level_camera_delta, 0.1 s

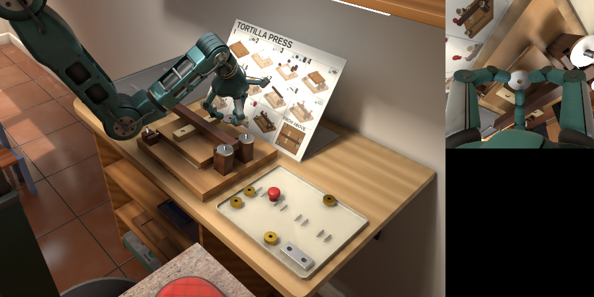R 13 622 940, 0 100 0, -59 0 -81, 34, tips 0 -26 136, 22 13 136, -22 13 136. Base. Camera 723, -1 61 79, 100 1 0

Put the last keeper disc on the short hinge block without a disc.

R500489499500500500485t500505498i493495496m507495496 B500500500
